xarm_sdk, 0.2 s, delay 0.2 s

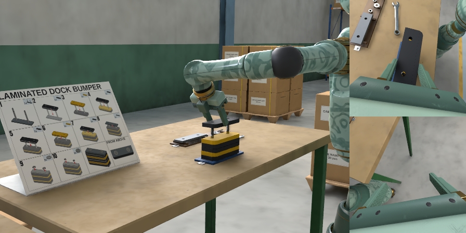R 408 -482 147, 44 37 -82, 64 -77 0, 110. L 342 495 135, 8 -57 -82, -99 -13 -1, 54. Base. Camera -618 1566 403, 73 -66 -17, -67 -74 0
right.set_servo_cartesian([407.7, -481.7, 146.9, -179.8, -34.8, 39.8])
right.set_gripper_position(850)
left.set_servo_cartesian([342.2, 495.0, 135.5, -179.3, -34.9, -82.8])
left.set_gripper_position(420)
base.move(0.0, 0.0, 0.0)

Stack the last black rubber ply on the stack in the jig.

right.set_servo_cartesian([407.8, -482.0, 146.8, -179.8, -34.8, 39.8])
left.set_servo_cartesian([341.2, 497.8, 130.6, -179.3, -35.0, -82.8])
left.set_gripper_position(375)
base.move(-0.2, -0.2, 0.0)
